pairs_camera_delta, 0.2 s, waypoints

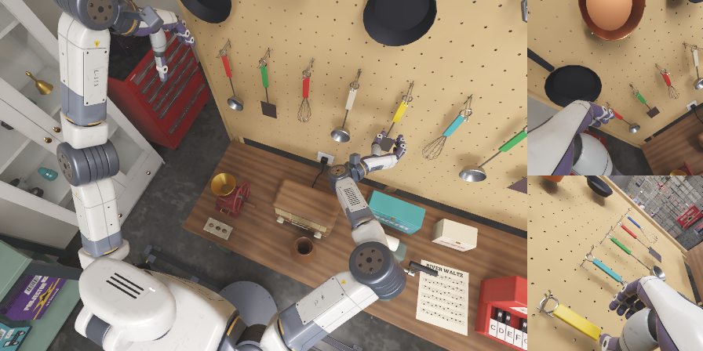R 411 -124 878, 41 -84 35, 91 33 -26, 35, tips 15 22 125, 21 72 126, 4 72 125, -12 72 122, -27 75 109. L -199 -271 627, 10 43 90, -41 84 -36, 96, tips 15 12 123, 21 -106 124, 4 -106 125, -13 -107 122, -28 -104 102. Camera 1392, -10 -43 -90

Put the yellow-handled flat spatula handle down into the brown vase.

R: position x=+11 y=-26 z=+12 rotation rx=-0.1 ry=+0.0 rz=+0.0 grip=-2 thumb thumb_x=+0 thumb_y=+0 thumb_z=-1 index index_x=+0 index_y=-1 index_z=+0 middle middle_x=+0 middle_y=-1 middle_z=+0 ring ring_x=+0 ring_y=+0 ring_z=+0 little little_x=+0 little_y=-2 little_z=+0 | L: position x=+0 y=-1 z=+1
